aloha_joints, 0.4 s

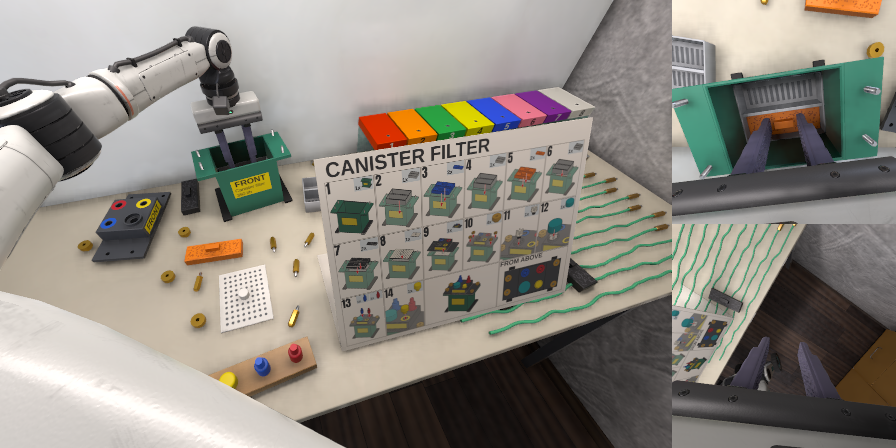R joints 119 54 -97 63 -83 112 37, 504 -452 320, 1 0 -100, -45 -89 0, 46. L joints 80 46 -75 49 79 -91 50, 578 459 76, 0 0 -100, -74 67 0, 40. Torso joints 394. Base. Head 23 49. Camera 142 30 511, 61 26 -75, 39 -92 0
[1.389, 0.797, -1.301, 0.850, 1.385, -1.592, 0.869, 0.31, 2.069, 0.937, -1.685, 1.102, -1.442, 1.953, 0.637, 0.36, 0.394, 0.000, 0.000, 0.000, 0.400, 0.849]

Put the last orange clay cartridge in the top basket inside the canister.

[1.468, 0.802, -1.279, 0.863, 1.375, -1.689, 0.874, 0.31, 2.069, 0.937, -1.685, 1.102, -1.442, 1.953, 0.637, 0.36, 0.394, 0.000, 0.000, 0.000, 0.399, 0.849]
